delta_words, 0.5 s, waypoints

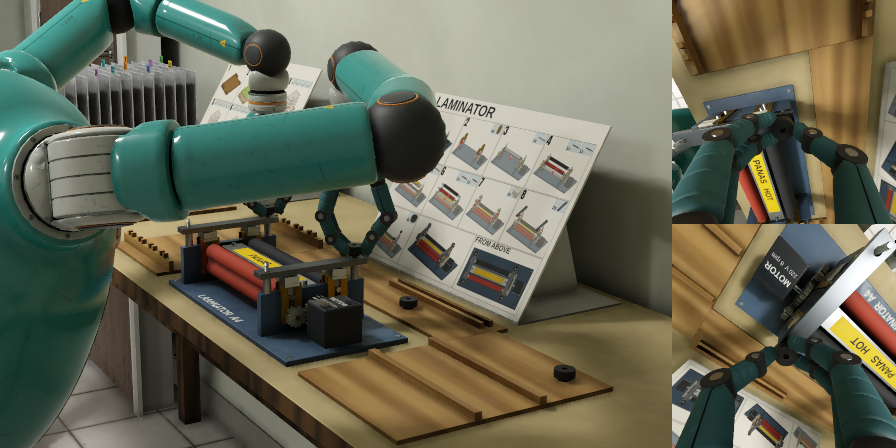R 26 391 1461, 0 100 0, -95 0 31, 13, tips 0 -16 145, 12 12 146, -12 17 146. L -105 393 1697, -1 100 0, 97 1 26, 14, tips 0 16 145, 12 -16 146, -12 -13 146. Base. Camera 1308, 0 24 97, 100 0 0

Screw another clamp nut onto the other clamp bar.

R left 4 cw 62 close 13t500517492i500491496m500483493 L left 2 down 2 tipnear 1 cw 59 close 14t500485494i500515494m500510496 B500500500
